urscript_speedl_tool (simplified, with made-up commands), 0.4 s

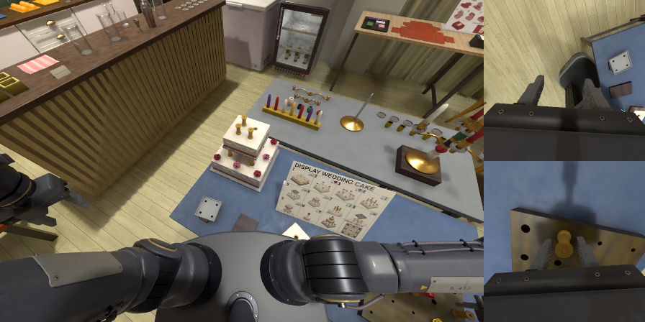R 762 792 -100, 0 100 0, -21 0 -98, 41. L -448 448 143, 0 100 0, 80 0 59, 66. Base. Head -1 56. Camera 827, 0 83 56, 100 0 0

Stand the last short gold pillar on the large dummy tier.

right: speedl(in_tool([0.002, 0.000, 0.020, 0.00, 0.00, 0.00]), a=5)
right: rq_move(159)
left: speedl(in_tool([0.000, 0.000, 0.000, 0.00, 0.00, 0.00]), a=5)
left: rq_move(102)
set_base([0.000, 0.000, 0.000])
set_head([0.00, 0.00])
